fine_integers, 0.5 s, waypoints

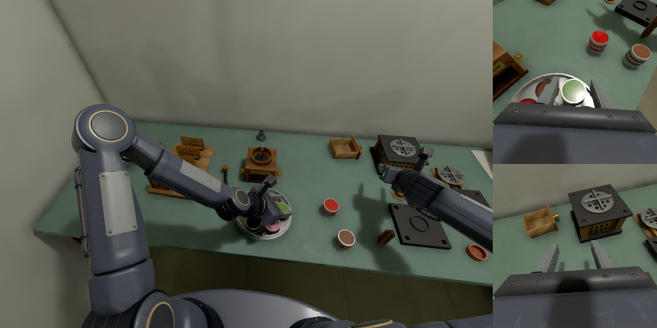R 587 -412 129, 81 -15 -57, -18 -98 0, 57. L 437 -61 77, 44 -63 -64, -82 -58 0, 55. Base. Head 7 49. Camera 50 8 720, 64 8 -76, 12 -99 0
58729,-41200,12879,27021,-2441,14114,5705,43725,-6052,7656,22539,-11668,10500,5490,0,0,0,1236,8617

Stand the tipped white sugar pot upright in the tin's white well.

58689,-41171,12809,27045,-2353,14123,5705,44630,-5073,11100,24843,-8992,11295,5490,20,-4,-6,1234,8616
